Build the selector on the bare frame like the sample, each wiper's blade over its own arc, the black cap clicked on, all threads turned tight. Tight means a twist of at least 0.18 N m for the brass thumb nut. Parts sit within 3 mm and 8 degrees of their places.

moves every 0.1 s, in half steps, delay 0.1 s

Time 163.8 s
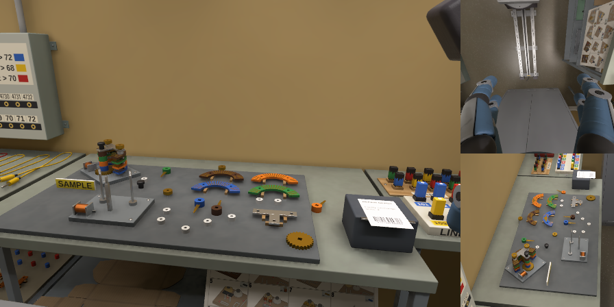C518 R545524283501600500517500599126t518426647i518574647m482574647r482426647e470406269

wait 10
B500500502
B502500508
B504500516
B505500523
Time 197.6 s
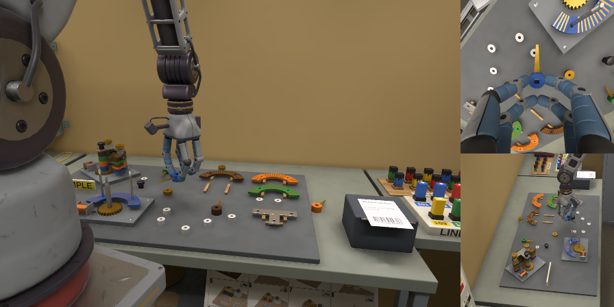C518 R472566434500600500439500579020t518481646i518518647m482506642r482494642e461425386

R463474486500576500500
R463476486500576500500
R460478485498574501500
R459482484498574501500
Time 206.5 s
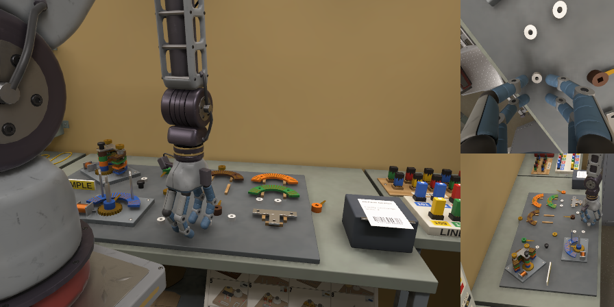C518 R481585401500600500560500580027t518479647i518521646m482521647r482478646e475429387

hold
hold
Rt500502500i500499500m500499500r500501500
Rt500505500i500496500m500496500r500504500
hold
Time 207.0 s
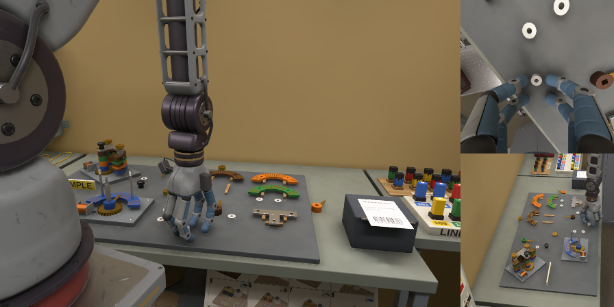C518 R481587401500600500560500580026t518479647i518521646m482521646r482479646e475431388

Rt500505500i500496500m500496500r500504500
Rt500505500i500496500m500495500r500504500
Ri500496500r500504500
Rt500501500i500499500m500495500r500504500
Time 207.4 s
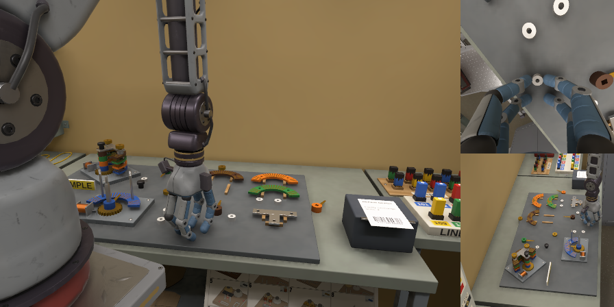C518 R482587401500600500560500580015t518485647i518517646m482518647r482483646e475431388

Rt500503499i500496499m500496499r500503499
Rt500506497i500491497m500493497r500507497
Rt500508497i500488496m500492496r500509496
Rt500507497
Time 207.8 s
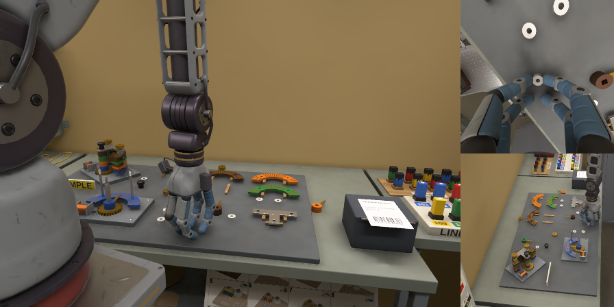C518 R481587401500600500560500580013t518487646i518516646m482512645r482488645e475431388

Rt500508497i500487495m500495498r500505498
Rr500503499
hold
hold
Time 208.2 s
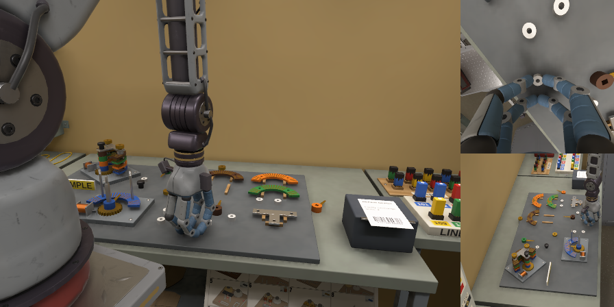C518 R481587401500600500560500580012t518487646i518515646m482507643r482494643e475431388

R500472500
R497446502500498500500
R483440511500490500500
R466450522500476500500
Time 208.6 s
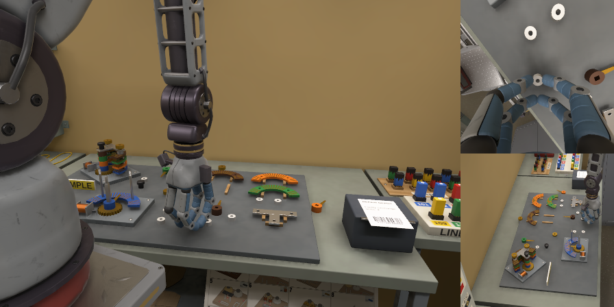C518 R481579402500600500559500581012t518487646i518515646m482507643r482493643e471424381

R448454531500454500500
R437458538500434500500
R431462544500426500500
R429462545501424502500
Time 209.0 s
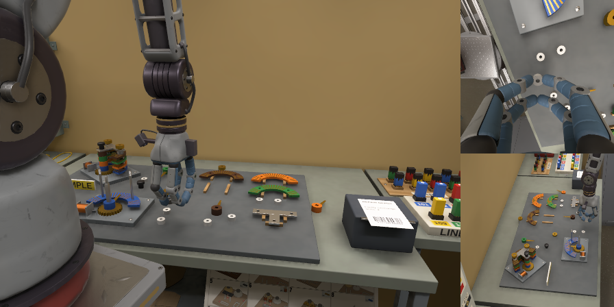C518 R471570408500600500531500595012t518487646i518515646m482507643r482493643e462419378

R429462545499422503500
R429464545498422501500
R428470546500424500500
R425478546501424502500
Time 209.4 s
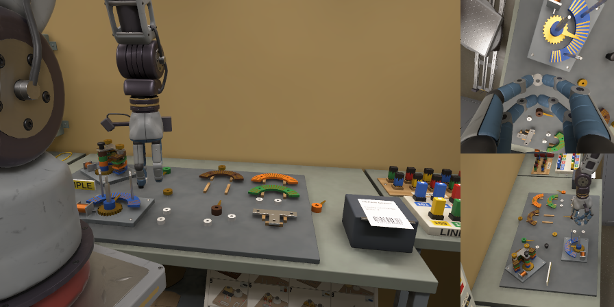C518 R453561419501600500466501594012t518487646i518515646m482507643r482493643e448415375

R423490547499424503500
R421498548499424503500
R421502548501424502500
R425504546501430502500
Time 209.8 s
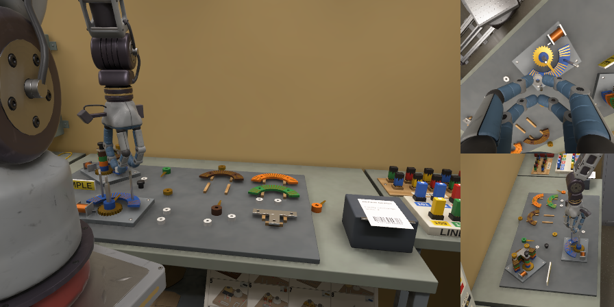C518 R436559429500600500420500560012t518487646i518515646m482507643r482493643e439418379

R439504539500452500500
R456502528500476500500
R475502516501490502500
R488502508
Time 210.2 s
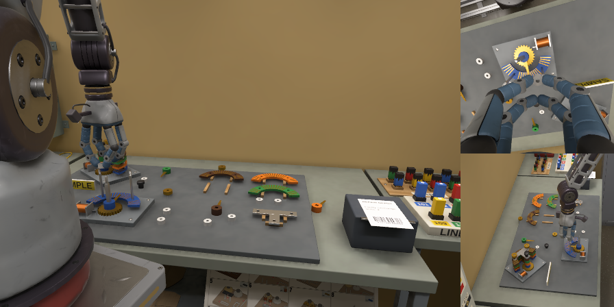C518 R424560437500600500406500533012t518487646i518515646m482507643r482494643e433421383

hold
R500500500500500500500
hold
R500500500
hold
R500504500
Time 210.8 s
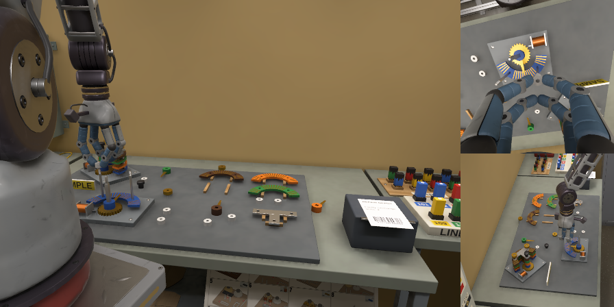C518 R424560437500600500405500532012t518487646i518515646m482507643r482494643e433421383

R500508500
R502510499
R500508500
R500508500
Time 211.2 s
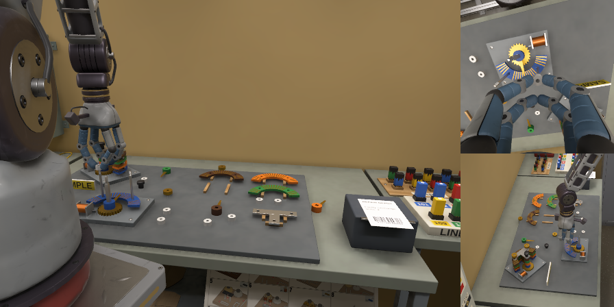C518 R424562437500600500405500532012t518487646i518515646m482507643r482494643e433422384

R500508500
hold
R500502500
hold
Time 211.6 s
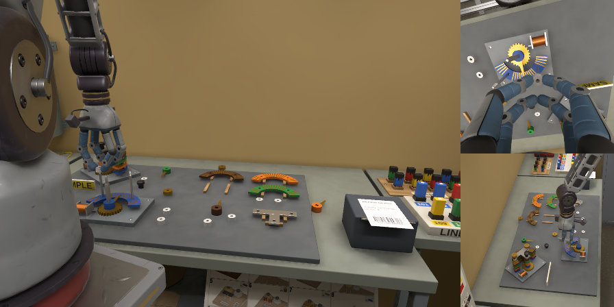C518 R424563437500600500405500532012t518487646i518515646m482507643r482494643e433423385

hold
R500518500
R500534500
R500544500
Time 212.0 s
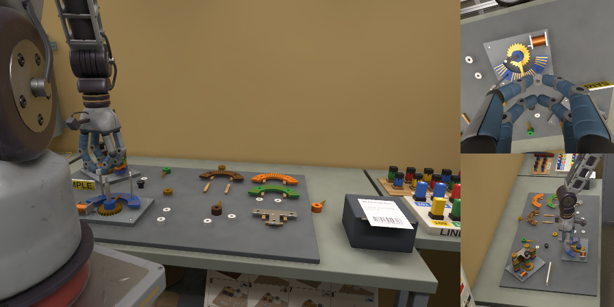C518 R424567437500600500405500532012t519487646i518515646m482507643r482494643e432425387

R500544500
R500548500
R500544500
R500536500
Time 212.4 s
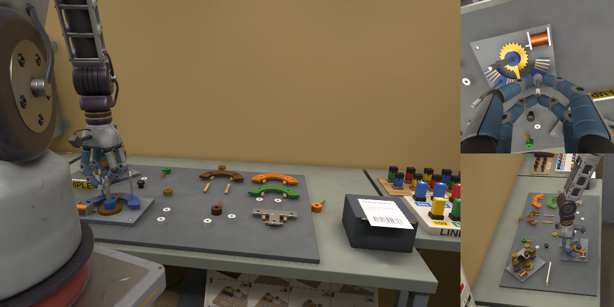C518 R424577437500600500405500532012t519487646i518515646m482507643r482494643e431431393

R500524500t500506498i500491497m500498499r500502499
R500512500t500502499i500497499m500499500r500501500
Rt500499500i500501500m500501500r500499500
hold
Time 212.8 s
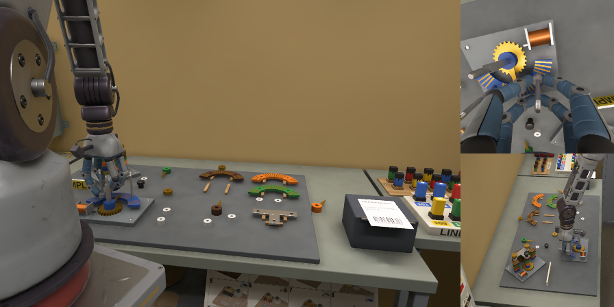C518 R424580437500600500405500532013t519487646i518516646m482507643r482493643e431433395

Rt500499500i500501500m500501500r500499500
Rm500501500r500499500
Rt500497500i500503500m500503500r500497500
Rt500495500i500505500m500507501r500492501
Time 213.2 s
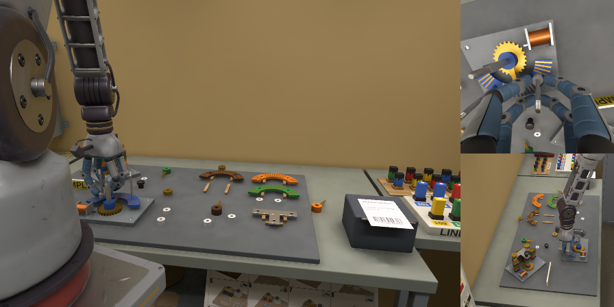C518 R424580437500600500405500532017t519485647i518518646m482509643r482491643e431433395

Ri500504500m500509502r500491502
Rt500497500i500502500m500508502r500492502
Ri500499500m500506502r500494502
Ri500499500
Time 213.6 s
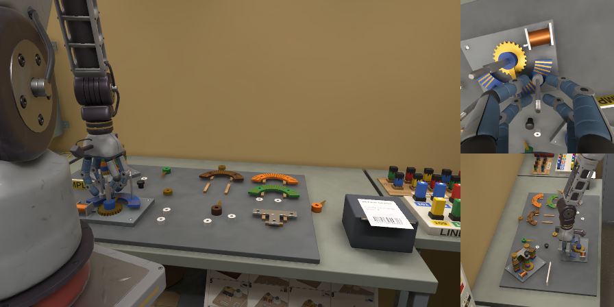C518 R424580437500600500405500532025t519480647i518521646m482517645r482483645e431433395

Rm500502501
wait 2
R500462500t500499500i500501500m500502500r500498500
R500424500
R500408500
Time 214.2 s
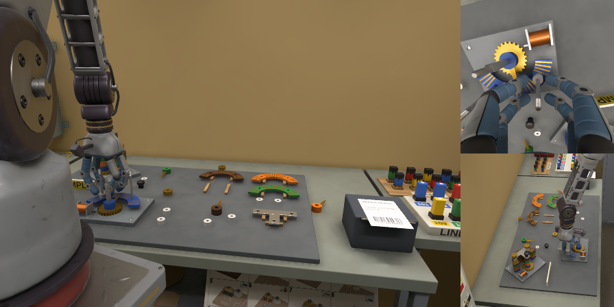C518 R424577437500600500405500532025t519479647i518521646m482520647r482480646e431431393

R503414501
R523436495500508500500
R549466488500518500500
R582490480498534501500
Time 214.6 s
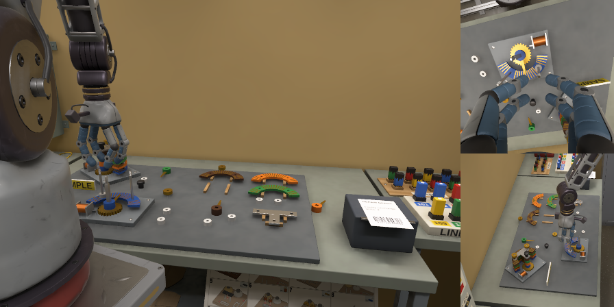C518 R427558436500600500407500536027t519479647i518521646m482522646r482478646e436419381

R604500474499552498500
R611508474499558498500
R603512475500554500500
R584526479500546500500
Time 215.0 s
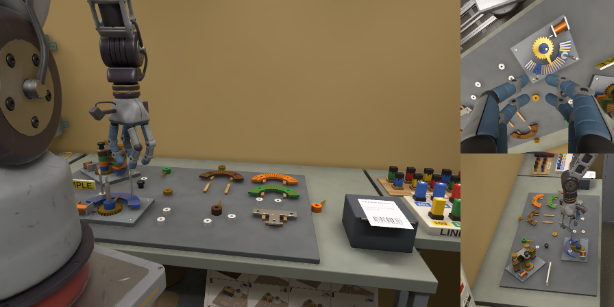C518 R449559431500600500426500568027t519479647i518521646m482522646r482478646e448418379

R563540483499540498500
R552562488499542498500
R547576489501544497500
R537570491501532497500
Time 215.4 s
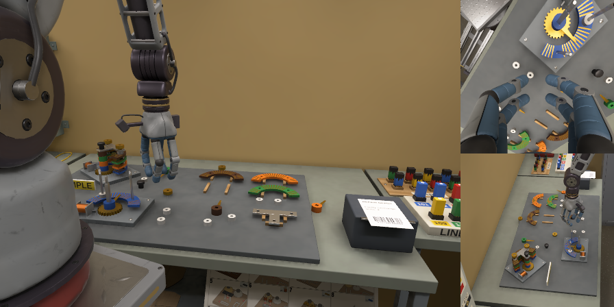C518 R462567428499600500449500586027t519479647i518521646m482522646r482478646e455422384

R523550492500518500500
R514528496
R506512498500502500500
hold
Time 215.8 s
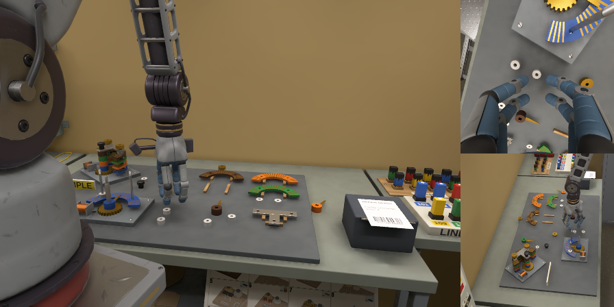C518 R468579426500600500464500593027t519479647i518521646m482522646r482478646e460429391

hold
hold
R500518500
R500536500
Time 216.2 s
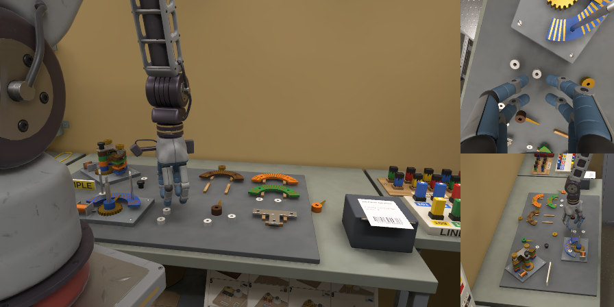C518 R468579426500600500464500593027t519479647i518521646m482522646r482478646e460429391

R500538500
R500526500
R500514500
hold
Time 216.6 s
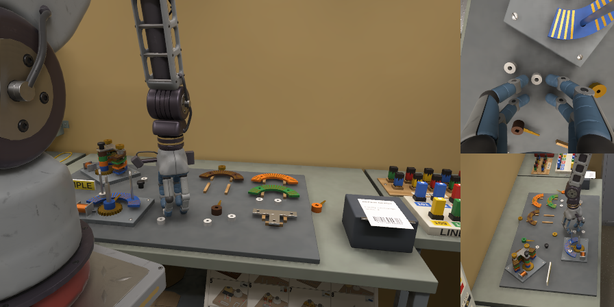C518 R468586426500600500464500593027t519479647i518521646m482522646r482478646e461435396

R500502500
Rt500502500i500499500m500499500r500501500
Rt500505500i500495500m500496500r500504500
Rt500505500
Rt500505500i500495500m500496500r500504500
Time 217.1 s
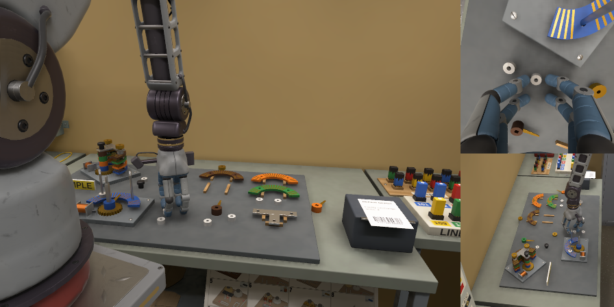C518 R468586426500600500464500593020t519483647i518519647m482520646r482481646e461435396

Rt500505500i500495500m500496500r500504500
Rt500503500i500495500m500496500r500504500
Ri500494500m500496500r500504500
Rt500502499i500496498m500498499r500502499
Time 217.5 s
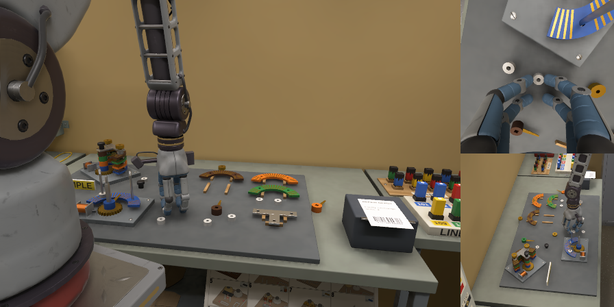C518 R468586427500600500464500593015t519487647i518518647m482515646r482485646e461435396

Rt500506498i500491497m500494498r500506498
Rt500509496i500487495m500491496r500509496
Rt500508497
Rt500508497i500486495m500494498r500506498
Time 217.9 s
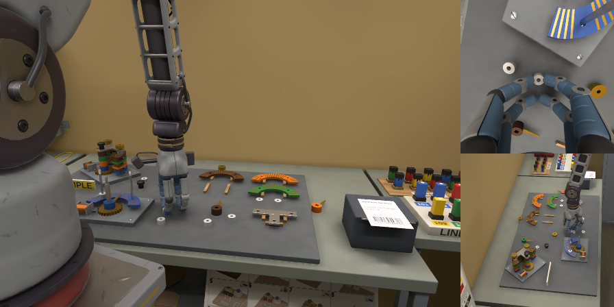C518 R468587426500600500464500593012t519489646i518517647m482507643r482493643e461435396

Rm500497499r500503499
hold
hold
R500474500
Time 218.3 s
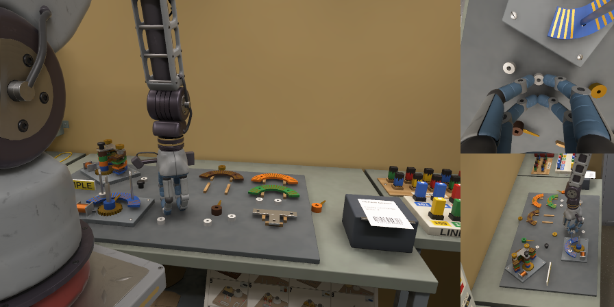C518 R468587426500600500464500593012t519489646i518517646m482507643r482494643e461435396

R497444499500502500500
R487424501502510499500
R473420506499520498500i500488496m500498499r500502499
R459418507499528498500
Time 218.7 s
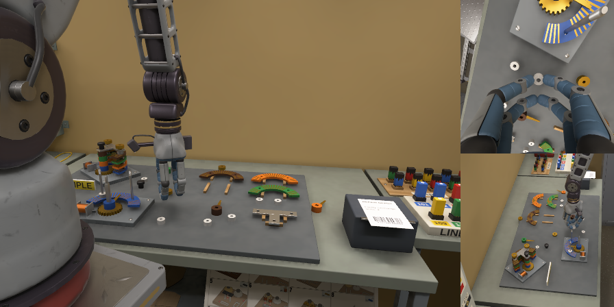C518 R466574426500600501469500595012t519489646i518516646m482507643r482494643e459427389

R450424508500530500500
R443446508500528500500t500507497
R442470509498524501500i500489496m500499500r500501500
R446490508498518501500
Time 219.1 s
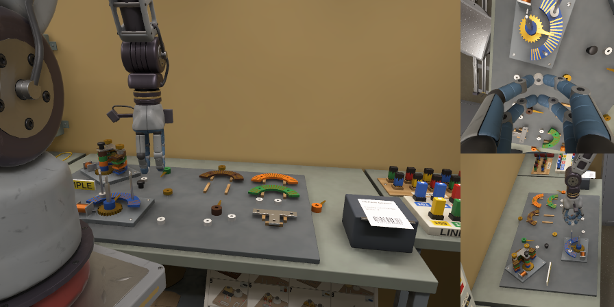C518 R455560428501600500490500599012t519489646i518517647m482507643r482493643e451418379

R454500506500512500500
R470504505500506500500
R487502501501502502500
R497500502
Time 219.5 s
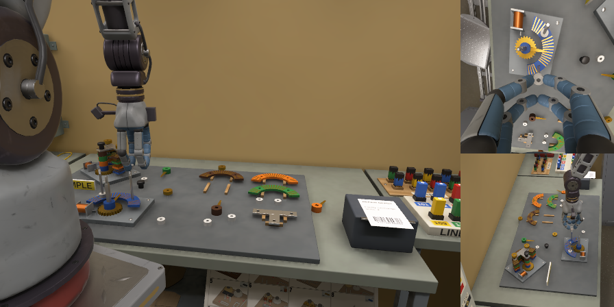C518 R446560429500600500498500600012t519489646i518517647m482507644r482493644e445418379

Rt500506498i500490497m500499500r500501500
R500500500
hold
Rt500506498i500492497m500501500r500499500
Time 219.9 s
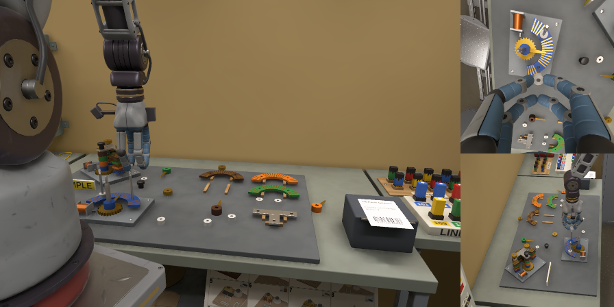C518 R446560429500600500498500600012t519488647i518517647m482507644r482493644e445418379

R500504500t500505498i500493498m500502500r500498500
R502508499t500504498i500494498m500503501r500497501
R502510499
R500508500t500505498i500492498m500499500r500501500
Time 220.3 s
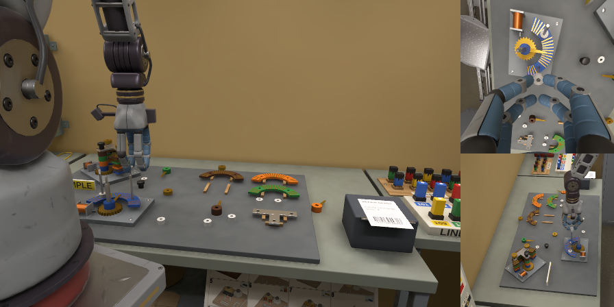C518 R446561429500600500498500600013t519488647i518517647m482510645r482491645e445418380

R500508500t500507497i500490496m500496498r500504498
R500508500t500508497i500488496m500495498r500505498
R500506500
Rt500508497
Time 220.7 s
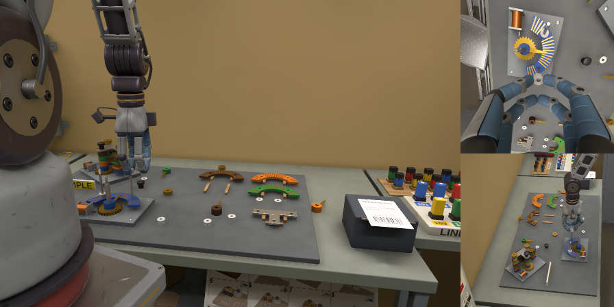C518 R446563429500600500498500600012t519488646i518516647m482507643r482493643e445419381

hold
hold
R500518500t500507498i500490497m500499500r500501500
R500536500
R500544500t500506498i500491497m500500501r500499500
